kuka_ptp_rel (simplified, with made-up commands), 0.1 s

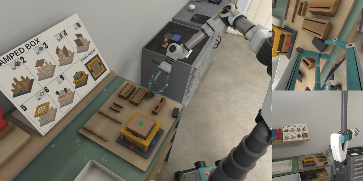R joints 94 88 -139 95 -22 23 -98, 496 -425 65, 50 46 -73, -53 -51 -68, 57, tips 0 38 166, 29 16 199, -28 17 200. Torso joints 504. Base. Camera 665 468 1027, -5 -68 -73, -100 6 1

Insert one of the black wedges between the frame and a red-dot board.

PTP_REL {A1 -0.20, A2 -0.16, A3 -0.03, A4 0.00, A5 0.50, A6 -0.19, A7 -0.44}
GRIP(60.7)
SET_thumb({thumb_x 0.0, thumb_y 2.1, thumb_z -1.8})
